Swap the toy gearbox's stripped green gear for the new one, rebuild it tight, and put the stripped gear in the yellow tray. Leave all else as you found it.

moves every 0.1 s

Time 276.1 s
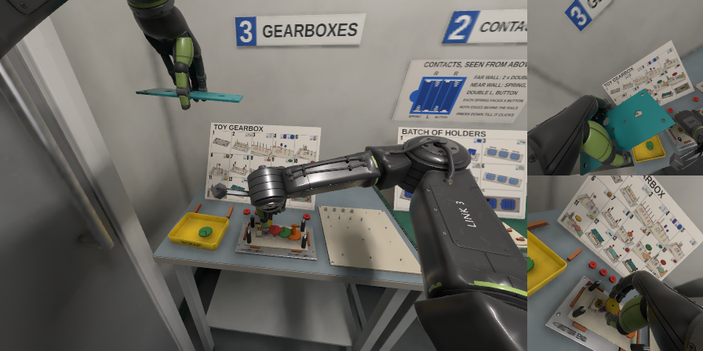C530 R500596352500600504511496599023t515528624i523566625m506566625r490543556l478542551e573539326 L464513350500600500500500400076t515497625i521406626m504407625r488407622l473404606e440507268

R499501499
R499503498
R500504498
R500504499
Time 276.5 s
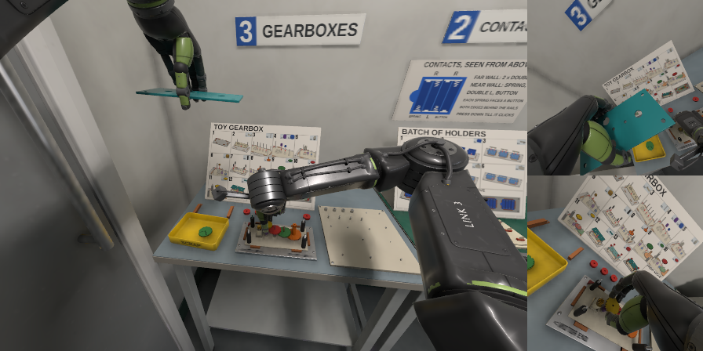C530 R500597352500600504511496599023t515528624i523566625m506566625r490543556l478542551e573539327 L464513350500600500500500400076t515497625i521406626m504407625r488407622l473404606e441507268

R500504499
R499504499
R499504499
R500504499
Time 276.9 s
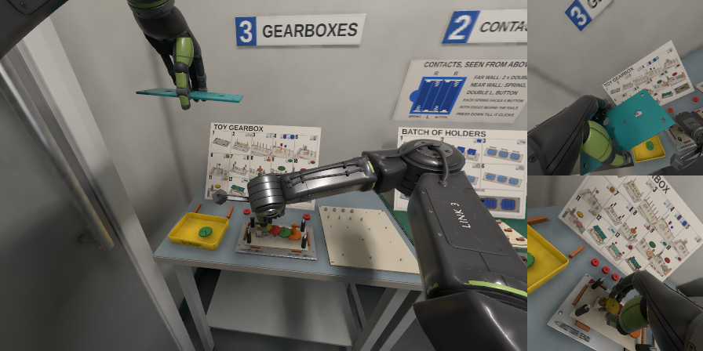C530 R499600352501600504511496599023t514528624i523566625m506566625r490543556l478542551e573540327 L464513350500600500500500400076t515497625i521406626m504407625r488407622l473404606e440507268

R500502498
hold
hold
Rt501516496i499492498m500492497 L506508498
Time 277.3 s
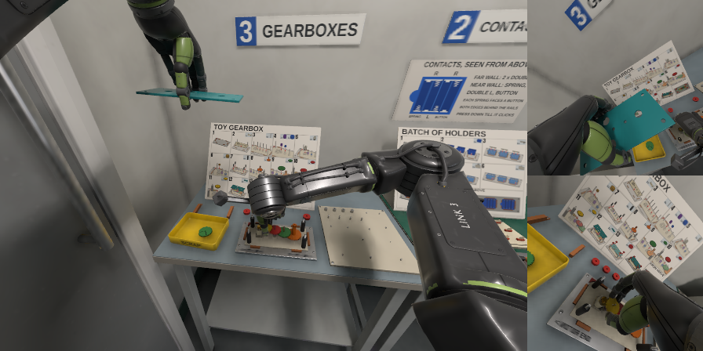C530 R500600352500600504511496599023t514528624i523566625m506566625r490543556l478542551e573541327 L465513350500600500500500400076t515497625i521406626m504407625r488407622l473404606e440507268

Rt500507499i500496499m500496499 L513518499500501499500
Rt500499500i500501500m500501500 L519528499e482507503
R499496499t500497500i500503500m500503500 L524536499500502499500e484506502
R500487499498500500500t500496500i500505500m500505500 L528540499500502498500e489509504
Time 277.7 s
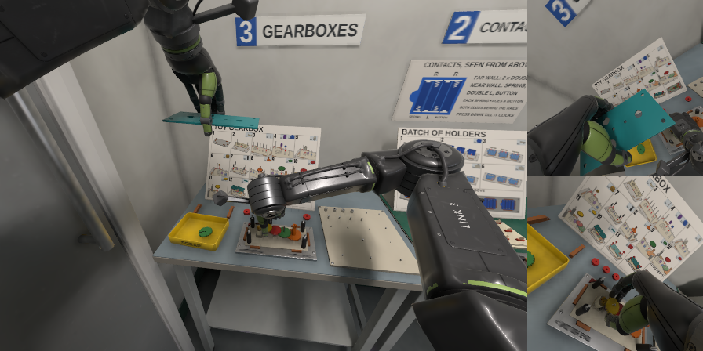C530 R499600352501600503511497599029t514525624i523569625m506569626r490543556l478542551e573541327 L474527351501600500497500400076t515497625i521406626m504407625r488407622l473404606e433510268

R501476499496499500500t500490500i500510500m500510500r500498504l500498502 L529541499500502498500e493513507
R509470499497494500500t501492500i500508500m500508500l501498503 L529540500501502498500e497514509
R520471498499487500500i500504500r500498507l501498505 L529540500501502498500e501514510
R534480497499483501500m501500499r500500504l500500504 L529541499500502498500e504515511
